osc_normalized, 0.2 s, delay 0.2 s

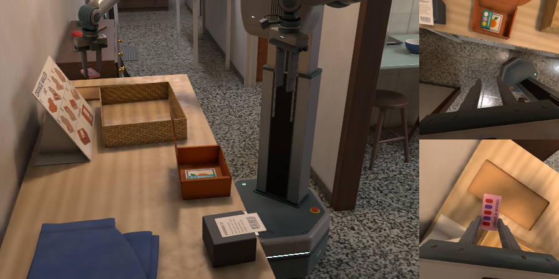R 438 -682 145, -4 -14 -99, -94 34 -1, 48. L 471 252 301, 0 0 -100, -43 -90 0, 44. Base. Camera 1695 837 788, -73 -52 -45, -58 81 0

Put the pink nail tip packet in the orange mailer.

[0.034, 0.293, 0.010, 0.004, 0.002, 0.099, 0.41, 0.000, 0.000, 0.000, 0.000, 0.000, 0.000, 0.31, 0.000, 0.000, 0.000]
